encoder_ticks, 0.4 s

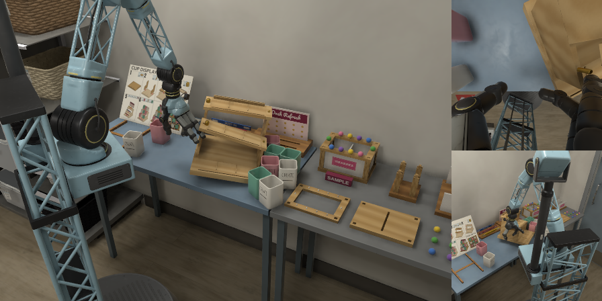R joints -31 25 -6 133 6 21 86, 478 202 162, 1 0 -100, 42 -91 1, 60, tips 0 -51 176, 30 114 166, 0 32 161, -30 124 157. Torso joints 598. Base. Camera -137 -1249 1020, 43 74 -52, 85 -52 -3
1693,2335,1981,3564,2112,2290,3023,60,0,-51,176,30,114,166,0,32,161,-30,124,157,598,0,0,2048

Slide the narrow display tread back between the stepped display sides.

1755,2343,1957,3526,2108,2320,2995,37,0,-33,158,30,124,157,0,25,160,-30,125,157,598,0,0,2048
